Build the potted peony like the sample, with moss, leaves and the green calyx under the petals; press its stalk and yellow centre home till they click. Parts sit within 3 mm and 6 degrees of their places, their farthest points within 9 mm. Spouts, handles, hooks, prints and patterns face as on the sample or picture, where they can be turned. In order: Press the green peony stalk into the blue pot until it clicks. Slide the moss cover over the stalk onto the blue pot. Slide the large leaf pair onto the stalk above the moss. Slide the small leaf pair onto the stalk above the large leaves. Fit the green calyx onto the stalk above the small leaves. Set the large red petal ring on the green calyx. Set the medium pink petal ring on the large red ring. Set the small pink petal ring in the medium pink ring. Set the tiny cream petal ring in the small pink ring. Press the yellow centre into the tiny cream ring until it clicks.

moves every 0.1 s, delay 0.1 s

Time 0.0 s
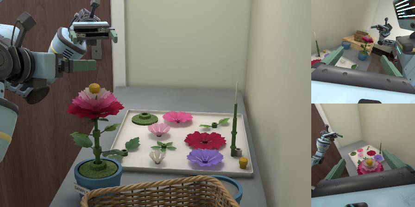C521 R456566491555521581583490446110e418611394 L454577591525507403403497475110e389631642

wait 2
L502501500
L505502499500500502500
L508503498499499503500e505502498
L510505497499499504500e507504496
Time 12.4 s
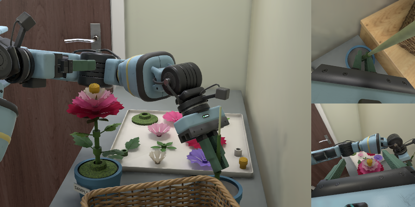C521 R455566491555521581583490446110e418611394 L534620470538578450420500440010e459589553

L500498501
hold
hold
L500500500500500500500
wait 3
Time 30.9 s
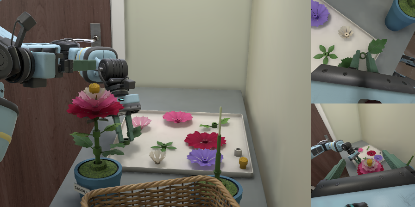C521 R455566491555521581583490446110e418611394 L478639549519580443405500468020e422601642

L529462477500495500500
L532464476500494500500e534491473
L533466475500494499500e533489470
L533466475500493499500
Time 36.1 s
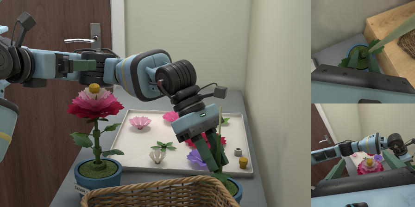C521 R456566491555521581583490446110e418611394 L533619472543580458429501429027e460588554

L490480517
L487484530500500500505
L492490543
L500496551
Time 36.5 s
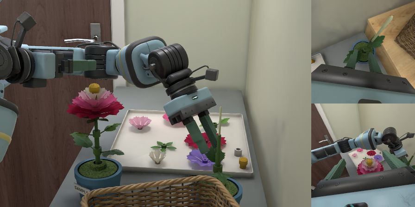C521 R455566491555521581583490446110e418611394 L528611481544579458429501429032e461586564

L506500554
L509502554
L509504554
L508507553500499501500
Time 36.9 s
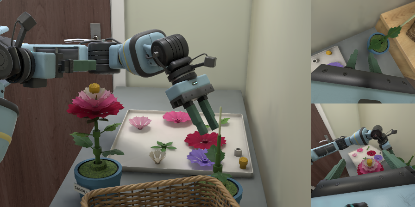C521 R456566491555521581583490446110e418611394 L531611505543580458429501429032e461589584

L508510553500495500500
L509511553500491500500
L509513553500487500500
L509513552500484500500
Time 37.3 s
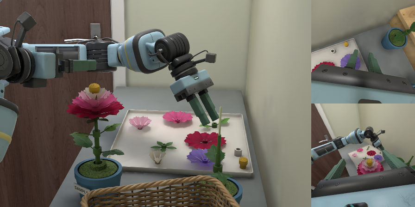C521 R456566491555521581583490446110e418611394 L535616528547580462436500423032e457592600

L508514551500482500500
L508513550500481500500
L508513548500481500500
L507512546500482500500
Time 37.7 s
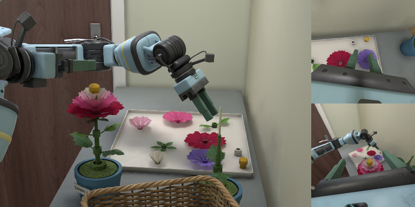C521 R456566491555521581583490446110e418611394 L539621550556579475460500409032e451595612

L507512546500482499500
L507513546500481499500
L507513547500481500500e491500513
L507513549500482500500
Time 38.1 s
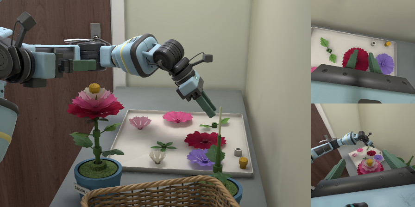C521 R456566491555521581583490446110e418611394 L542627570561579491487500401032e447597619

L508514552500483500500
L508515552500484500500
L507516548501486499500
L506518540501490499500
